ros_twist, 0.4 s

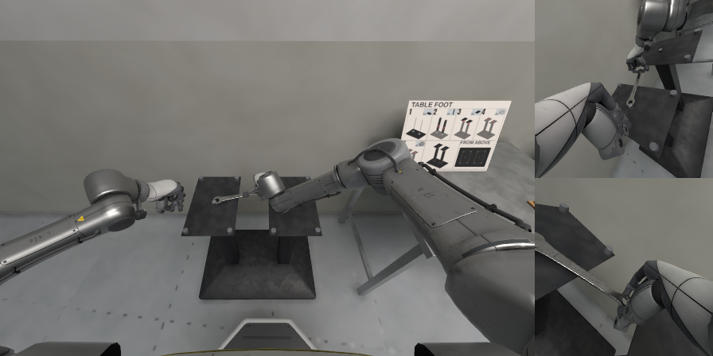R 672 36 701, 5 2 -100, 97 23 6, 8, tips 17 34 122, 18 68 123, 7 48 68, -11 47 60. L 504 301 837, 0 0 -100, -82 57 0, 0, tips 22 -47 87, 19 -51 134, 6 -47 80, -11 -43 72. Base. Head 0 48. Camera 134 2 1404, 67 0 -74, 0 -100 0

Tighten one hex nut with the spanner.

right_twist: {linear: {x: -0.014, y: 0.009, z: 0.002}, angular: {x: 0.00, y: 0.01, z: -0.05}}
right_gripper: {position: 0.000}
right_thumb: {thumb_x: 0.000, thumb_y: 0.000, thumb_z: 0.000}
right_index: {index_x: 0.000, index_y: 0.000, index_z: 0.000}
right_middle: {middle_x: 0.000, middle_y: 0.000, middle_z: 0.000}
right_ring: {ring_x: 0.000, ring_y: 0.000, ring_z: 0.000}
left_twist: {linear: {x: 0.000, y: 0.000, z: 0.000}, angular: {x: 0.00, y: 0.00, z: 0.00}}
left_gripper: {position: 0.000}
left_thumb: {thumb_x: 0.000, thumb_y: 0.000, thumb_z: 0.000}
left_index: {index_x: 0.000, index_y: 0.000, index_z: 0.000}
left_middle: {middle_x: 0.000, middle_y: 0.000, middle_z: 0.000}
left_ring: {ring_x: 0.000, ring_y: 0.000, ring_z: 0.000}
cmd_vel: {linear: {x: 0.000, y: 0.000}, angular: {z: 0.000}}
head: {pan: 0.00, tilt: 0.00}
